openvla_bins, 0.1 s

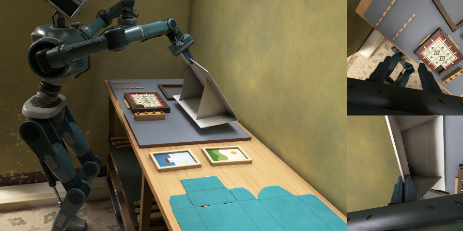R 88 -263 1729, 54 70 47, -79 61 0, 3. L -264 -425 2015, -8 92 39, 74 32 -59, 59. Base. Camera 1590, 8 -92 -38

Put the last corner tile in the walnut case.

118 129 118 127 124 137 0 128 128 128 128 128 128 137 128 128 128
